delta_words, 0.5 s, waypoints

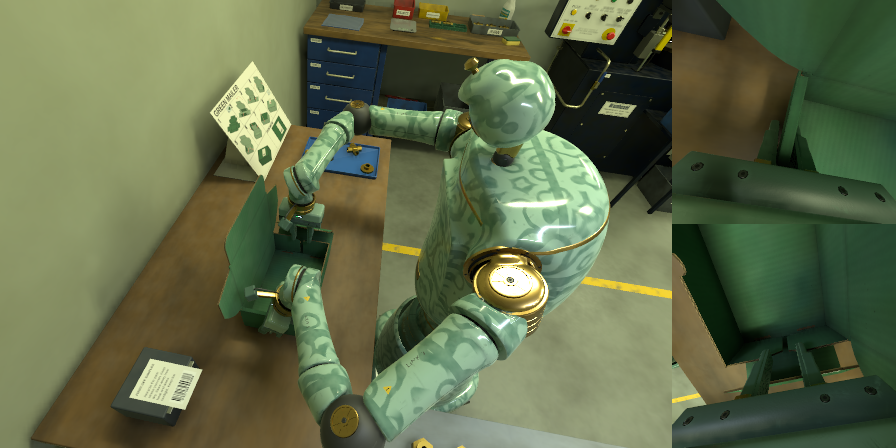R -47 725 604, -1 100 -1, -98 -1 19, 34. L -121 785 366, -45 89 -1, 16 9 98, 15. Base. Camera 1609, 5 74 67, 100 -7 0

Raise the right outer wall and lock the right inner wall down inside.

R down 8 tipaway 0 open 1 L left 2 down 12 near 1 tipnear 1 tipleft 1 open 10
